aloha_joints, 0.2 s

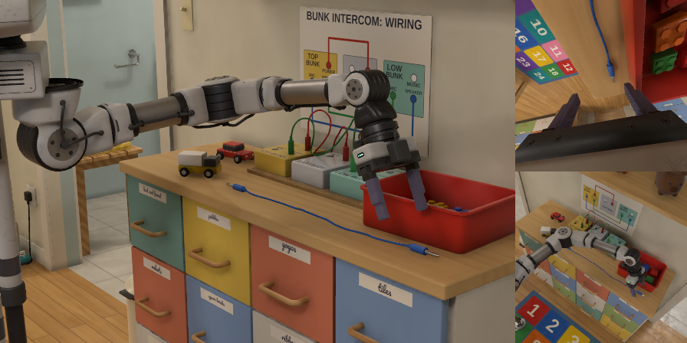R joints -26 95 82 81 81 73 -170, 844 -243 85, 18 -41 -90, 91 41 -1, 81. Torso joints 512. Camera 355 -1615 548, 16 95 -26, 98 -17 -2
[-0.447, 1.658, 1.429, 1.417, 1.421, 1.271, -2.970, 0.73, 0.512]

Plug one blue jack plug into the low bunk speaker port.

[-0.459, 1.835, 1.683, 1.460, 1.223, 0.988, -2.997, 0.73, 0.512]
